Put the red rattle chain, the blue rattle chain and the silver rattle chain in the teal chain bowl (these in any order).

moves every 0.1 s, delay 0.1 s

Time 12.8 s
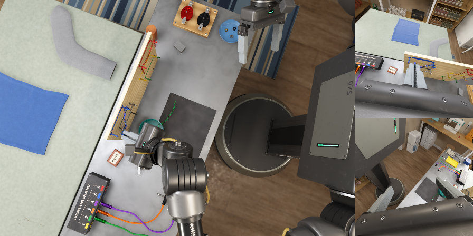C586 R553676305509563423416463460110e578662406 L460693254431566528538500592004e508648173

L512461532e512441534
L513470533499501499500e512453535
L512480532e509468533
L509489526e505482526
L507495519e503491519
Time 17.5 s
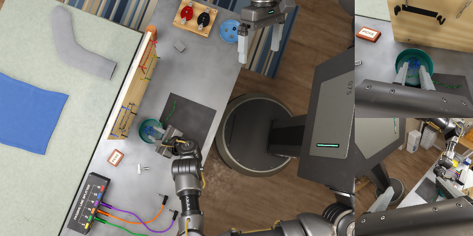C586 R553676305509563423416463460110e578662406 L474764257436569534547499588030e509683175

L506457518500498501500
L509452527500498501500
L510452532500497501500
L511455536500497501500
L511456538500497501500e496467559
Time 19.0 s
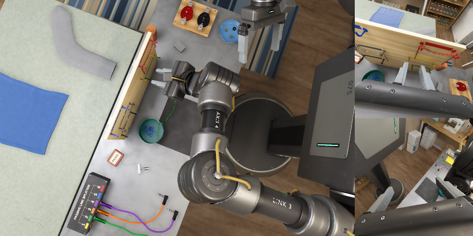C586 R553676305509563423416463460110e578662406 L480714301430566528537500593030e512641229

hold
hold
hold
L487506505
L475512510
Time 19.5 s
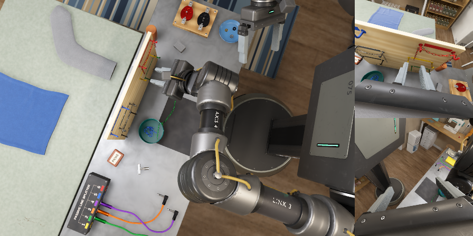C586 R553676305509563423416463460110e578662406 L479714301430566528538500593030e512641229

L473514511
L480511508
L489505505
hold
hold
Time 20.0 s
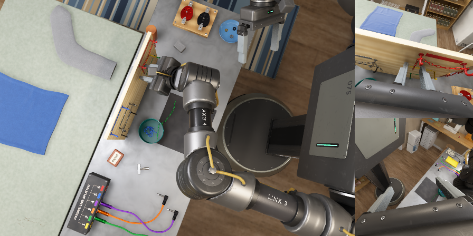C586 R553676305509563423416463460110e578662406 L469719306430566528537500593030e511647230

L500500499500500501470
hold
hold
hold
hold
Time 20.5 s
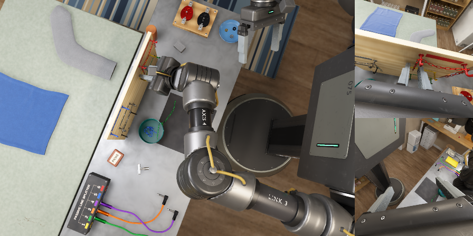C586 R553676305509563423416463460110e578662406 L469719306430565528537501593013e511647230

hold
hold
hold
L509495497
L518489493500500499500
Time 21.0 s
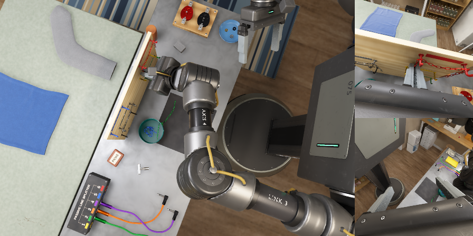C586 R553676305509563423416463460110e578662406 L469719305430565528537501593004e511647230

L524474493
L523462495500500499500e507469499
L518452502e514456504
L513449508499500499500e519452507
L510449516499501498500e520458510
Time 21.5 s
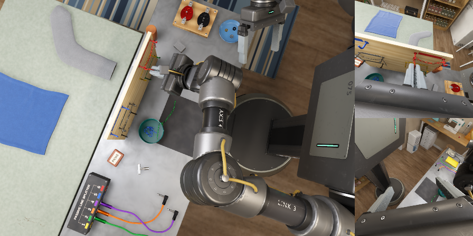C586 R553676305509563423416463460110e578662406 L479703304430566529538500593004e514635229

L509451522e520467513
L510456528e522474520
L511461533500501499500e528473527
L512471534e528479529
L512479532
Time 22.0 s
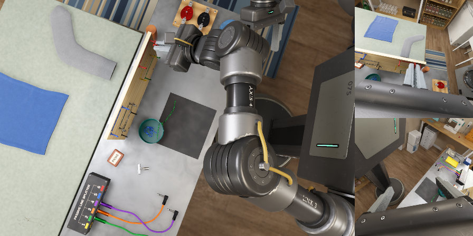C586 R553676305509563423416463460110e578662406 L484681316433568529539500592004e525619237

L511489526
L507494519500500500500
L503498510
L501499503
hold
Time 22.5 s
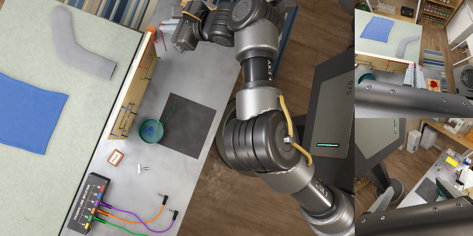C586 R553676305509563423416463460110e578662406 L488677327433568529539500592004e533616248

hold
hold
hold
hold
hold
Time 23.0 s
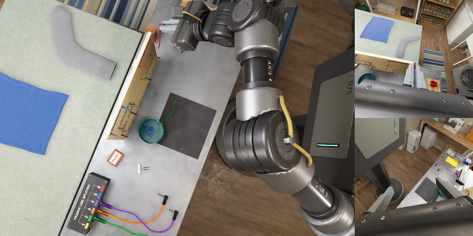C586 R553676305509563423416463460110e578662406 L488677326433568529539500592004e533616248

L500505495
L500510489500501499500
L499513482
L497513476500501499500
L496512469500501500500
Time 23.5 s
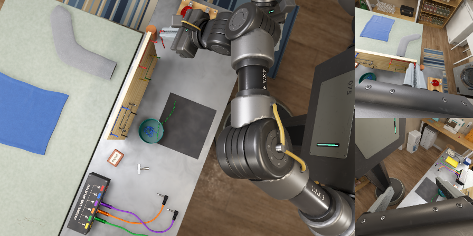C586 R553676306508563423416463460110e578662406 L488681322434569530540499592004e530617244

L496512463500502500500
L495512457
L494513452e482499457
L492513449499501499500e483500454
L491514449e484503452
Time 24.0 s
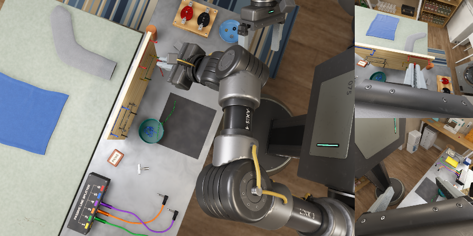C586 R553676305508563423416463460110e578662406 L485687302434568531542499591004e521617227

L489516449499501500500e485507451
L488518450500501500500e486511450
L486519451500502499500e487514448
L486521452
L487523455
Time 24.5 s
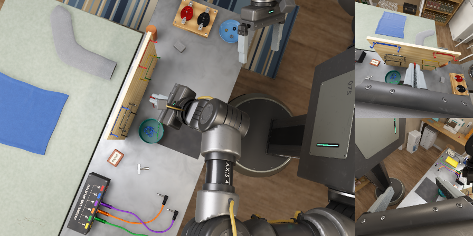C586 R553676305508563423416463460110e578662406 L479695277436569532545500589004e514621203

L488526460500501500500
L490529467
L491533474500502500500
L493536481
L495540486e495531483
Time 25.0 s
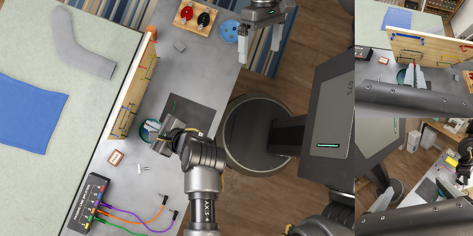C586 R553676305508563423416463460110e578662406 L474710260436569534547500589004e510633182

L498545492
L500549497
L500552500
L500552500
L501553499e498541499
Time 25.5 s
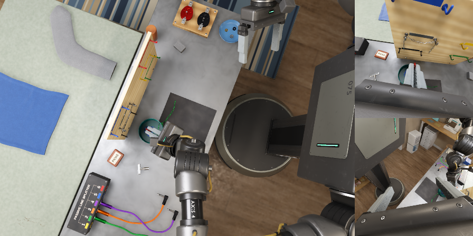C586 R553676305508563423416463460110e578662406 L473733258437570534547500588004e507652178

L501552499e500539500
L501552500e500538500
L501550500
L501542500
L500530500
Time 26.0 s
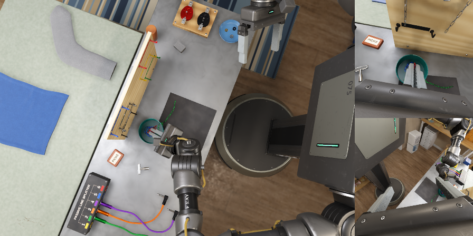C586 R553676305508563423416463460110e578662406 L473758257437570534547500589004e507671179

L500516500
hold
hold
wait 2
L500500500500500500526
hold
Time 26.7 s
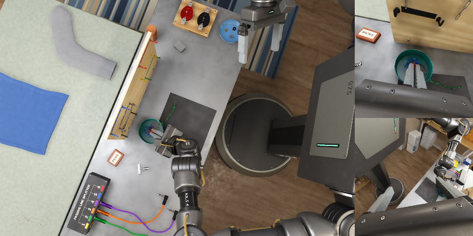C586 R553676305509563423416463460110e578662406 L473764257436569534547500588004e507677179

hold
hold
hold
hold
L500498501
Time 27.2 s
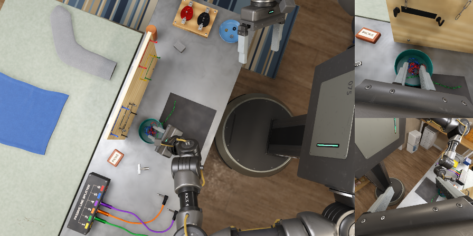C586 R553676305509563423416463460110e578662406 L473764257436569534547500588030e507677179

L500489501
L501478503500499501500
L502466506500497502500
L505459512500497502500e495476515
L505455519500496502500e492472526
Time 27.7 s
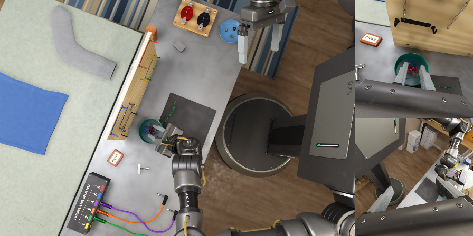C586 R553676305509563423416463460110e578662406 L473757258435569533545500589030e507674179

L504458524500496501500e494473535
L500462531501496501500
L496468534500496501500
L489476530500497502500
L486486522500497501500
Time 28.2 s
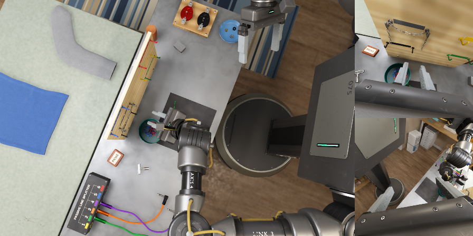C586 R553676305509563423416463460110e578662406 L474738271432567530540500592030e504662195

L487494512
L491498506
L496500502500500501500
hold
L500500500
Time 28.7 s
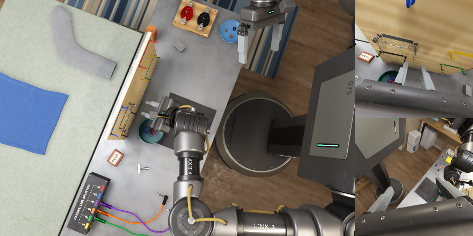C586 R553676305509563423416463460110e578662406 L469734277430566528538500593030e504660202

hold
hold
L487506503
L476512508
L474514509501499500500
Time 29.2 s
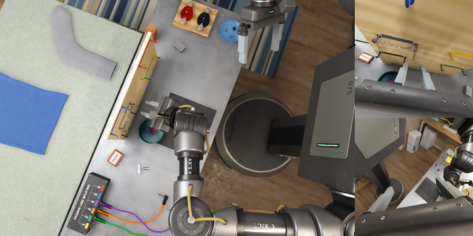C586 R553676305508563423416463460110e578662406 L468734278430565528538500593030e504661202

L480510507
L489506504
hold
hold
L500499500500500500470
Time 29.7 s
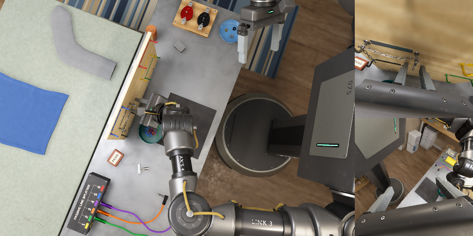C586 R553676305509563423416463460110e578662406 L459739281430565528537500593030e504665203

hold
L500499500
hold
hold
hold
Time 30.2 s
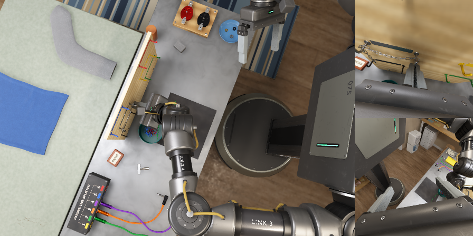C586 R553676305509563423416463460110e578662406 L459739281430565528537500593004e504664203

hold
hold
hold
L508496496e501495498
L517489493e500490496
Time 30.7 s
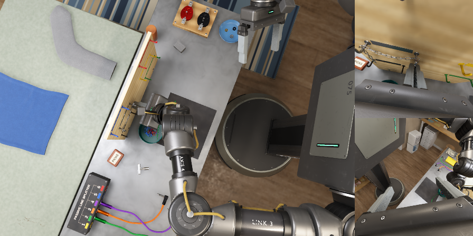C586 R553676305509563423416463460110e578662406 L459739281430565528537500593004e504664203

L521475489500501499500e499480491
L520462487
L512453486499501498500
L503449486
L495450482
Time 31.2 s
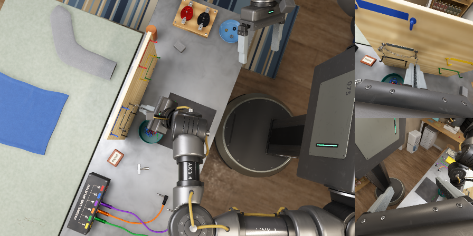C586 R553676305509563423416463460110e578663406 L468726276431566529538499592004e505654198

L491452478499500499500
L487456472499501499500e508469468
L485461469
L486471467500501499500
L487480469
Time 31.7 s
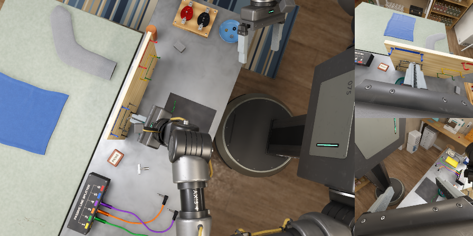C586 R553676305508563423416463460110e578662406 L463703264432568529539500592004e508639185

L489489475
L492494482
L496498490
hold
hold
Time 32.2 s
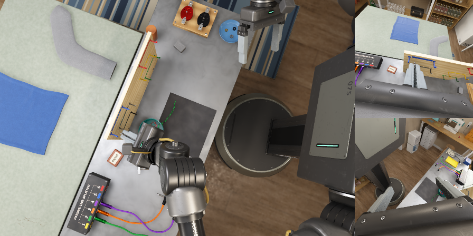C586 R553676305509563423416463460110e578662406 L458697253433568529540500592004e511638173

L500500500499500500500
hold
hold
hold
hold
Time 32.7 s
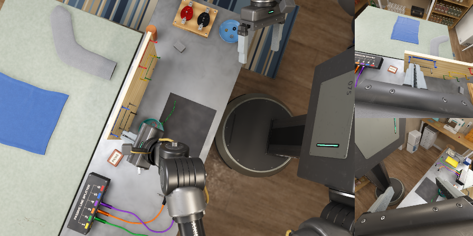C586 R553676305509563423416463460110e578662406 L458697253433568529540500592004e511637173

hold
hold
L504503500
L508507501500501499500
L513510502500502499500
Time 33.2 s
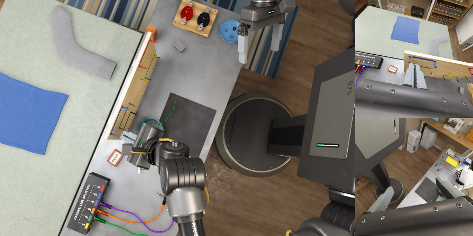C586 R553676305509563423416463460110e578662406 L459698253433568529540500592004e511638173

L516511504500503499500
L518514505500503500500
L519517506500503500500
L519521506500503499500
L518525506500503499500
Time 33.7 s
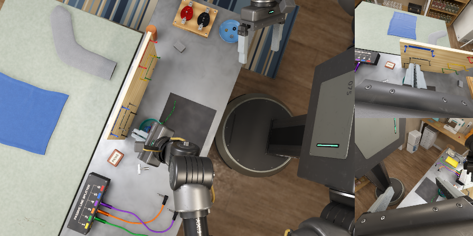C586 R553676305509563423416463460110e578662406 L466704255435569532544500590004e510641173

L514531505e495517506
L511537504500502500500e495522504
L506543502
L502548501
L500551500
